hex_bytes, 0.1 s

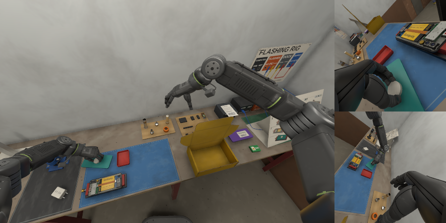R 49 364 375, 0 100 0, -99 0 15, 81, tips 13 -10 103, 18 89 104, 3 90 105, -11 90 102, -24 88 86. L -407 723 299, 0 100 1, -99 0 -13, 27, tips 13 -16 105, 20 -56 105, 5 -56 105, -8 -34 49, -18 -33 44. Base. Camera 1506, 0 72 69, 100 0 0

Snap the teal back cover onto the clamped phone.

8008008008008008000008008008008008008008008008008008008008008008008147F672D800800800D7A800800800800800800800800800800800800800800800800800800
